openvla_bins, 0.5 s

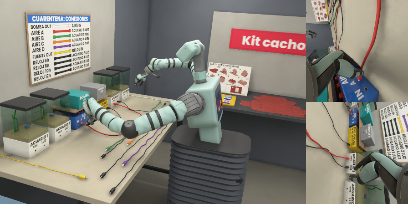R -104 -122 2044, -25 73 63, -90 7 -44, 9, tips 13 24 104, 13 54 105, 6 36 62. L -386 131 1657, -66 59 46, -54 5 -84, 0, tips 13 -32 105, 13 -47 106, 5 -38 53. Base. Camera 1501, 7 -95 -30

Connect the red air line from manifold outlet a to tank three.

128 128 128 128 128 128 28 128 128 128 128 128 128 128 128 128 130 124 134 126 95 109 0 128 128 128 128 128 128 128 128 128 128 128 128
